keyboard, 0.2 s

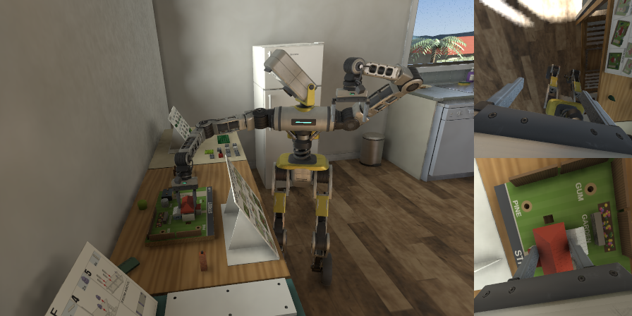R -260 680 1099, 3 97 -26, -99 0 -11, 58. L 442 332 1141, 0 100 0, -97 0 23, 110. Base. Camera 1540, -2 39 92, 100 5 0

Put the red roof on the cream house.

R> f4 s1 x10
